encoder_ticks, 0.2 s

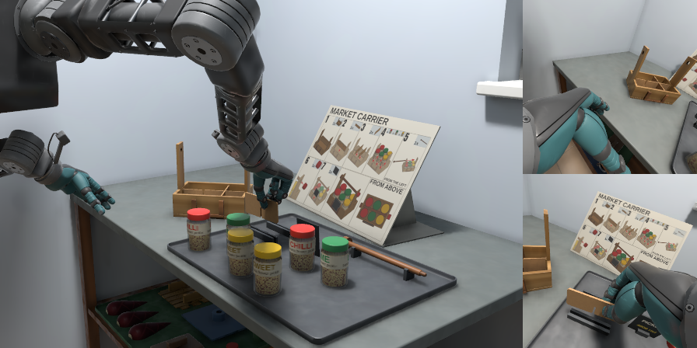R joints 39 94 -81 126 9 -30 104, 414 -382 97, 15 24 -96, 96 -27 8, 0, tips 15 39 124, 23 52 125, 6 53 125, -10 43 56. L joints -2 16 -90 122 -51 -98 140, 193 -81 84, 40 -56 -72, -71 -69 15, 96, tips 15 12 123, 21 -106 124, 4 -106 125, -13 -107 122. Torso joints 430. Base. Camera -543 -1120 474, 76 60 -25, 62 -78 0
2495,3122,1129,3482,2151,1706,3233,0,15,39,124,23,52,125,6,53,125,-10,43,56,2024,2231,1027,3439,1469,930,3646,96,15,12,123,21,-106,124,4,-106,125,-13,-107,122,430,0,0,2048

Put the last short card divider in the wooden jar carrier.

2505,3134,1148,3518,2191,1658,3226,0,16,49,120,22,45,123,6,49,123,-10,42,56,2024,2231,1027,3439,1469,930,3646,96,15,12,123,21,-106,124,4,-106,125,-13,-107,122,430,0,0,2048
